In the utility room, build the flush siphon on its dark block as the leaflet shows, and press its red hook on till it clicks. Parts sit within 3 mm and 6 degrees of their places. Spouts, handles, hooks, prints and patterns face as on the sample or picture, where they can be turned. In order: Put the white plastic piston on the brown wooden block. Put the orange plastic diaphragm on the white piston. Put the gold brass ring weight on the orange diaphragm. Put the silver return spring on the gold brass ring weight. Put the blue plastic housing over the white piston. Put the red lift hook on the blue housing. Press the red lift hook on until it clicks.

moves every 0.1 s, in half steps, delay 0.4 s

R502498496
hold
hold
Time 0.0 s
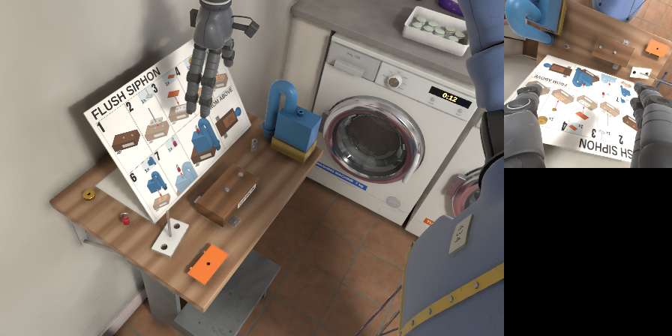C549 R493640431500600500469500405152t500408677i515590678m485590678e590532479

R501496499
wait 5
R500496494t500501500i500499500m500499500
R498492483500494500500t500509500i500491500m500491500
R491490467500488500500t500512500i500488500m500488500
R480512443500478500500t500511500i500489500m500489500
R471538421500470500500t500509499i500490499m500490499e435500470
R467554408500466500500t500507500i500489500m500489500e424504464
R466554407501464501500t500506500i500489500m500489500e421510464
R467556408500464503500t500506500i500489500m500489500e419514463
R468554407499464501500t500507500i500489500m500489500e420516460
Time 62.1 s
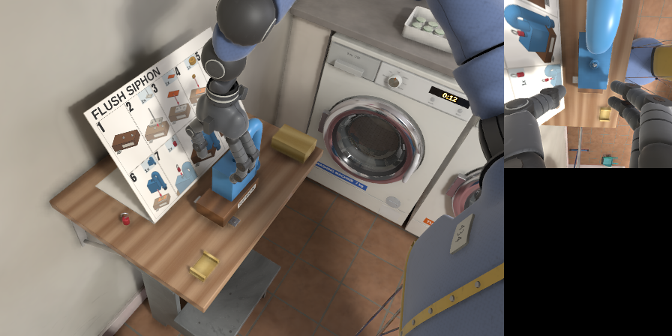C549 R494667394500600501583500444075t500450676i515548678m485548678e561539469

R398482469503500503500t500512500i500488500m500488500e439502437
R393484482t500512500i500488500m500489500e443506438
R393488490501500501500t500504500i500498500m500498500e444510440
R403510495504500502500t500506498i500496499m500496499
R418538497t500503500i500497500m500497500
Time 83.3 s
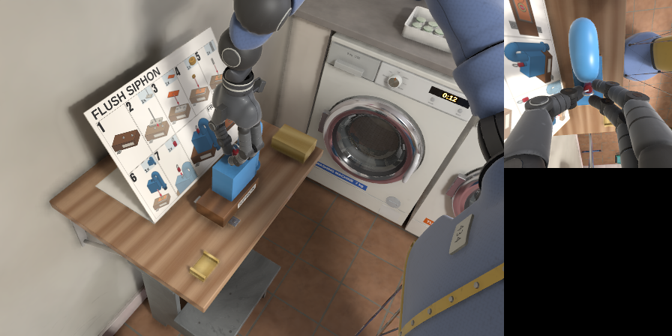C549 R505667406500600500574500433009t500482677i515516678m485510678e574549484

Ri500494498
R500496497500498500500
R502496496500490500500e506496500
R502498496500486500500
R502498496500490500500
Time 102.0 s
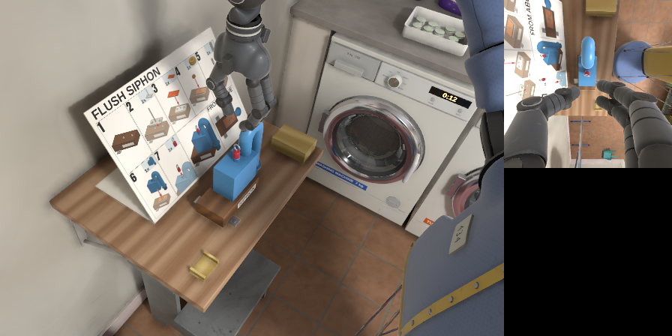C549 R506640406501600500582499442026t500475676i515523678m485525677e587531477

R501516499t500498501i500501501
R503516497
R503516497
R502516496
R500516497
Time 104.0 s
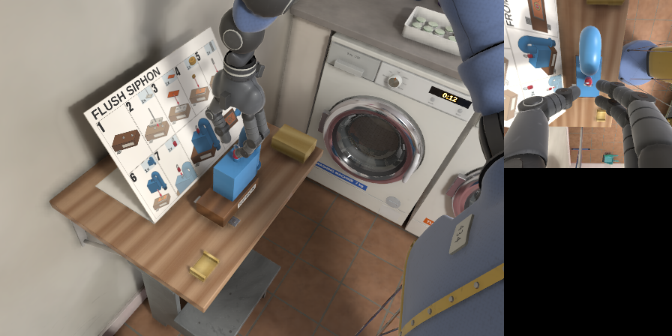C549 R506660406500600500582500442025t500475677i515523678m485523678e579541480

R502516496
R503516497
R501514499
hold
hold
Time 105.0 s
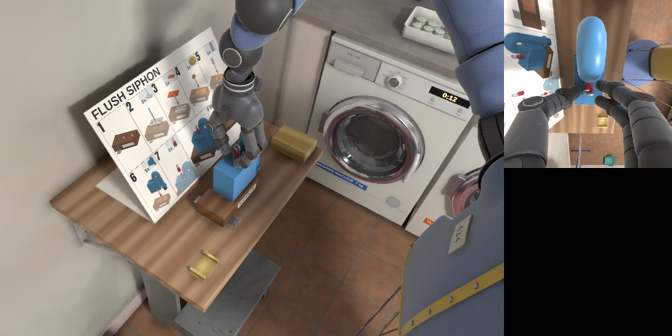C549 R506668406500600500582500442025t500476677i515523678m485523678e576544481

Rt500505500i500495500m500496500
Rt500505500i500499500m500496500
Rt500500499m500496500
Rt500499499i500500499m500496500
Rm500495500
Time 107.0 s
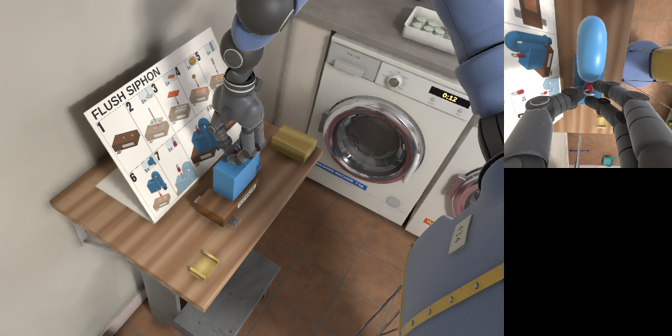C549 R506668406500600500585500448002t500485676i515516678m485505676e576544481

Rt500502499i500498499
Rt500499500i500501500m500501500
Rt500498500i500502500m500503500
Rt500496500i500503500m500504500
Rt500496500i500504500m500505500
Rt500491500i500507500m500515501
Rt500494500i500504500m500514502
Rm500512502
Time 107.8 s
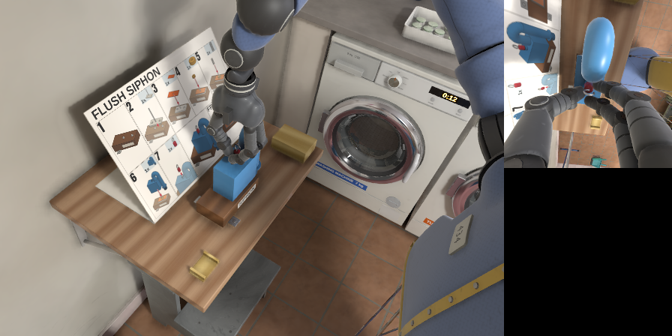C549 R506668406500600500588500453005t500484676i515518678m485505676e576544481

hold
Rm500503501
hold
hold
R502484496m500501500
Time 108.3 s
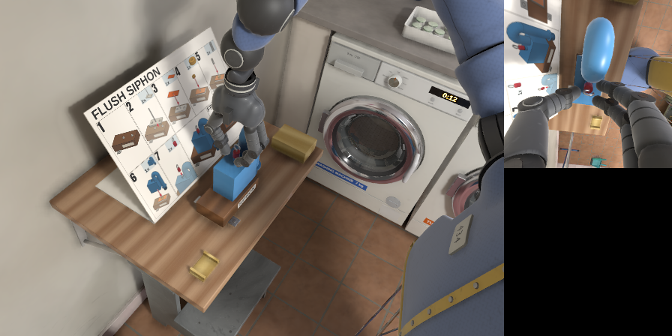C549 R506668406500600500588500453024t500476676i515523678m485521678e576544481

R502468496e514486498
R502458496e519480496
R502450496e520480498
R500430497e528474495
R500414497e536466492
R501412499e534466490
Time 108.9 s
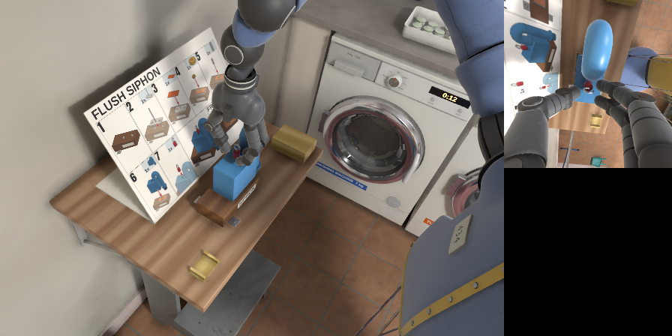C549 R506664406500600500588500453025t500476676i515523678m485523678e578541480

R500422497e527472491
R500442497e519480491
R500462497
R500480497
hold
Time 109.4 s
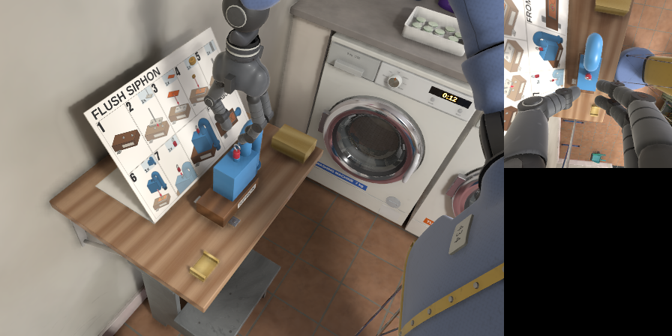C549 R506644406499600500588501453025t500476676i515523678m485523678e586532477

hold
hold
hold
hold
hold
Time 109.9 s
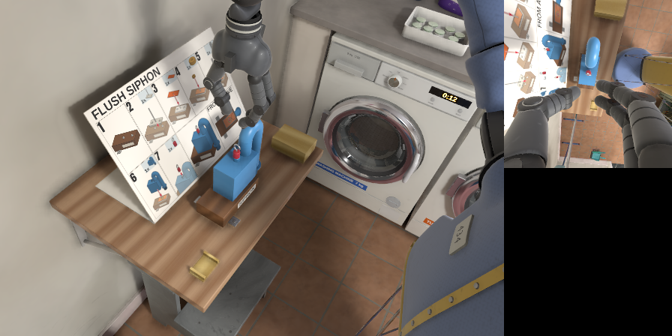C549 R506637406500600500588500453025t500476676i515523678m485523678e588530476

hold
hold
hold
hold
hold
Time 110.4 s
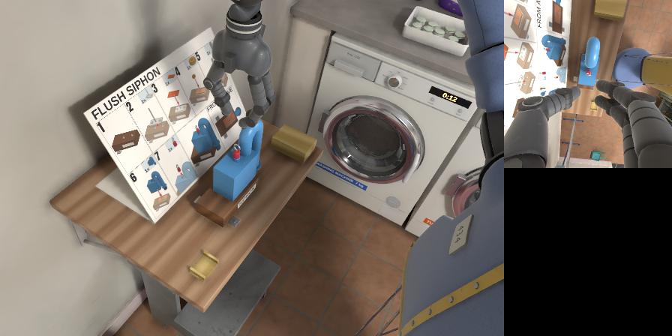C549 R506638406500600500588500453025t500476676i515523678m485523678e588530476

hold
hold
hold
hold
hold
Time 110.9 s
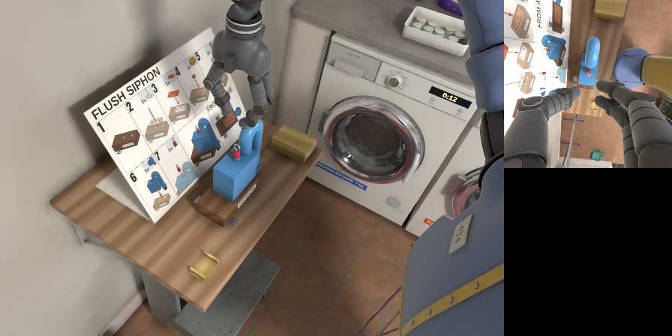C549 R506638406500600500588500453025t500476676i515523678m485523678e588530476

done
